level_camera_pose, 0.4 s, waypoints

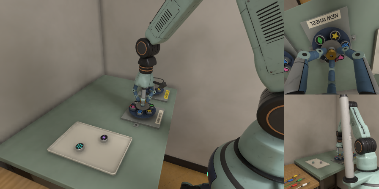R 31 372 568, 0 100 0, -89 0 -45, 33, tips 0 -24 147, 21 12 147, -21 12 147. Base. Camera 456, 4 51 86, 100 -7 0
R508593392500600500411500455033t500500500i500500500m500500500 B500500500

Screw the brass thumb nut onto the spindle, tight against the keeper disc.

R508593392500600500486500401032t500501499
